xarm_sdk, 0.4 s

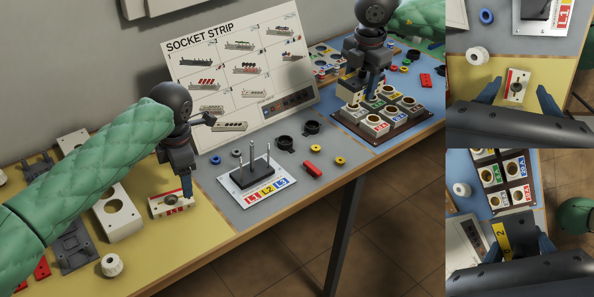R 768 -338 158, 0 0 -100, -100 -9 0, 56. L 782 139 73, 0 0 -100, -99 11 0, 73. Camera 148 323 747, 68 -31 -67, -46 -89 -5
right.set_servo_cartesian([767.9, -338.4, 158.0, -180.0, 0.0, -84.7])
right.set_gripper_position(432)
left.set_servo_cartesian([781.7, 139.5, 73.3, 179.8, 0.1, -96.4])
left.set_gripper_position(561)

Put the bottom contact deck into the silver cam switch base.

right.set_servo_cartesian([767.9, -338.3, 158.7, -180.0, 0.0, -84.7])
right.set_gripper_position(352)
left.set_servo_cartesian([782.9, 140.6, 39.5, 179.9, 0.1, -96.4])
